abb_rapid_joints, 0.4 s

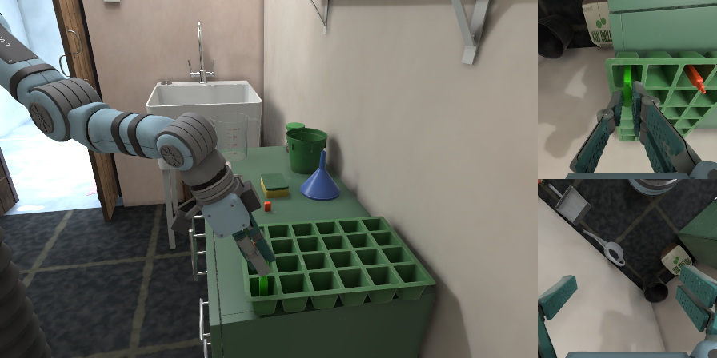R joints 70 0 45 0 -115 0, 553 -212 251, 0 0 -100, 0 100 0, 120. L joints 52 8 41 -10 -74 37, 597 346 104, 31 28 -91, -66 75 0, 12. Torso joints 413. Camera 854 -14 472, -50 75 -44, 83 56 1
T_ROB_R: MoveAbsJ [69.7,0.0,45.4,0.0,-115.1,0.0], vmax, fine, tool0;
T_ROB_R: g_MoveTo 120.0;
T_ROB_L: MoveAbsJ [52.2,8.2,41.3,-9.7,-73.6,37.1], vmax, fine, tool0;
T_ROB_L: g_MoveTo 11.8;
Set_torso [413.3];

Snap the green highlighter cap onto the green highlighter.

T_ROB_L: MoveAbsJ [52.0,8.2,41.0,-9.7,-73.2,37.2], vmax, fine, tool0;
T_ROB_L: g_MoveTo 0.0;
